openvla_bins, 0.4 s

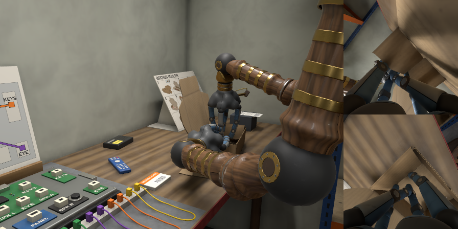R 218 65 1242, 4 92 38, -36 37 -86, 0, tips 0 28 160, 34 11 189, -1 37 190, -29 9 189. L 165 95 1087, 46 -6 89, -6 99 10, 0, tips 0 -28 161, 30 -8 189, -1 -36 190, -30 -6 189. Base. Camera 401, 1 -98 -22

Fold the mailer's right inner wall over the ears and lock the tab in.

127 125 123 128 128 128 0 128 128 129 127 124 128 128 128 128 127 124 127 128 127 128 128 128 128 0 128 128 128 127 130 127 128 128 128 128 129 128 128 128 128
